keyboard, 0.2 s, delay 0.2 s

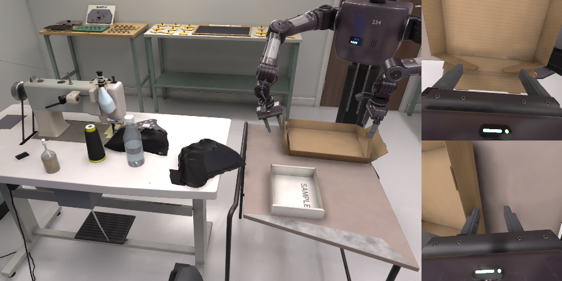R 301 765 1301, 37 93 -6, -91 37 17, 46. L 697 724 1227, -8 100 3, 18 -1 98, 110. Base. Camera 1528, 0 54 84, 100 0 0

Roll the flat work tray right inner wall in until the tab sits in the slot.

L> a4 f27 w1 x28
